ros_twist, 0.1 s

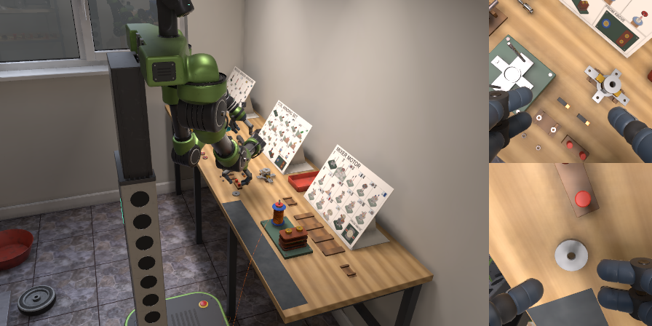R 366 286 59, -6 2 -100, 95 -30 -6, 39, tips 0 -29 129, 12 28 131, -12 27 130. L 456 456 256, 37 20 -91, 58 -81 6, 64, tips 0 41 145, 12 -40 147, -12 -40 146. Base. Camera -198 -1322 1074, 31 83 -47, 94 -34 3

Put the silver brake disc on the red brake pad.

right_twist: {linear: {x: 0.003, y: 0.001, z: -0.064}, angular: {x: 0.00, y: 0.00, z: 0.00}}
right_gripper: {position: 0.039}
right_thumb: {thumb_x: 0.000, thumb_y: 0.000, thumb_z: 0.000}
right_index: {index_x: 0.000, index_y: 0.000, index_z: 0.000}
right_middle: {middle_x: 0.000, middle_y: 0.000, middle_z: 0.000}
left_twist: {linear: {x: -0.002, y: 0.003, z: -0.062}, angular: {x: 0.00, y: 0.00, z: 0.00}}
left_gripper: {position: 0.064}
left_thumb: {thumb_x: 0.000, thumb_y: 0.000, thumb_z: 0.000}
left_index: {index_x: 0.000, index_y: 0.000, index_z: 0.000}
left_middle: {middle_x: 0.000, middle_y: 0.000, middle_z: 0.000}
cmd_vel: {linear: {x: 0.000, y: 0.000}, angular: {z: 0.00}}
